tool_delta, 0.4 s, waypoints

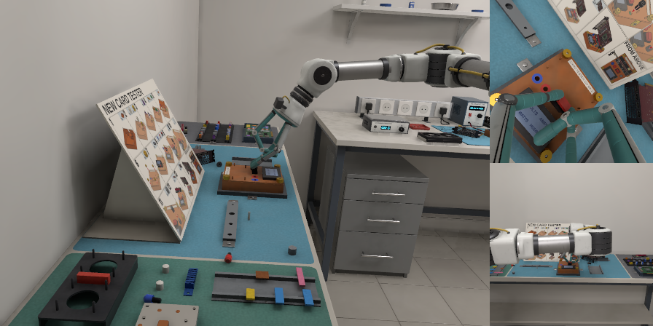R 36 330 1045, -56 82 -7, -36 -17 92, 41, tips 0 -21 199, -36 -21 140, -17 9 200. Base. Camera 398, 2 31 95, 100 -6 0

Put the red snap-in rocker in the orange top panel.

R495493501484512491485t500502500i500500500m503497499 B500500500
